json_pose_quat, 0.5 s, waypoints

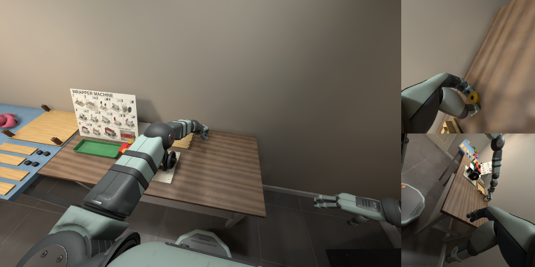R 299 -393 189, 0 0 -100, 42 91 0, 79, tips 13 -7 104, 20 85 106, 5 85 105, -9 34 55. L 685 91 15, 0 0 -100, -93 36 0, 21, tips 13 -22 104, 20 -56 105, 5 -56 105, -8 -34 55. Base. Camera 131 12 685, 65 12 -75, 18 -98 0
{"right": {"position": [0.299, -0.393, 0.189], "rotation": [0.002, -0.217, -0.976, -0.001], "gripper": 0.079, "thumb": [0.013, -0.007, 0.104], "index": [0.020, 0.085, 0.106], "middle": [0.005, 0.085, 0.105], "ring": [-0.009, 0.034, 0.055]}, "left": {"position": [0.685, 0.091, 0.015], "rotation": [0.000, -0.564, 0.826, 0.001], "gripper": 0.021, "thumb": [0.013, -0.022, 0.104], "index": [0.020, -0.056, 0.105], "middle": [0.005, -0.056, 0.105], "ring": [-0.008, -0.034, 0.055]}, "base": [0.000, 0.000, 0.000]}

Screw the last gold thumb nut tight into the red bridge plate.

{"right": {"index": [0.020, 0.084, 0.105]}, "left": {"position": [0.683, 0.093, 0.021], "gripper": 0.005, "thumb": [0.014, -0.036, 0.100], "index": [0.019, -0.047, 0.103], "middle": [0.005, -0.051, 0.102], "ring": [-0.008, -0.034, 0.051]}}
